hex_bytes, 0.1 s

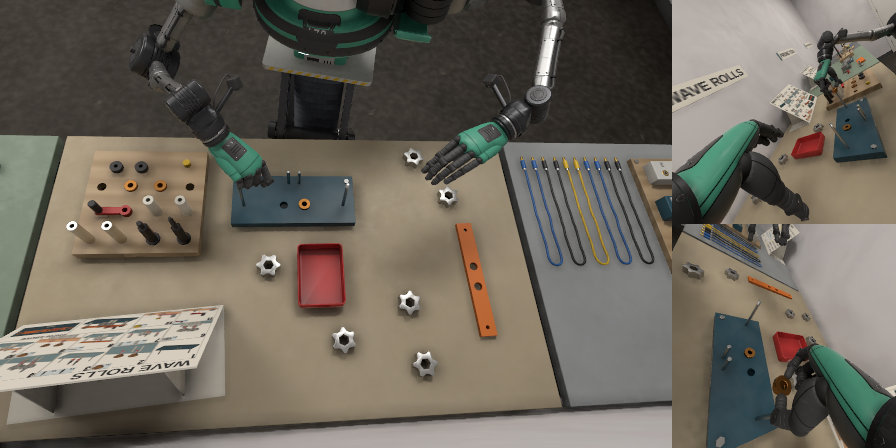R -114 781 443, 5 100 -3, 82 -5 -57, 14, tips 17 26 107, 18 66 108, 6 45 63, -10 42 56, -22 41 51. L 299 709 453, -42 87 -27, 73 50 46, 96, tips 15 12 123, 21 -106 124, 4 -106 125, -13 -107 122, -28 -104 102. Base. Camera 924, 9 91 40, 100 -9 0

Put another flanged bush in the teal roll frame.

86589A8D6800800800FFF800800800800800800800800800800800800800800800800800800800800800000800800800800800800800800800800800800800800800800800800
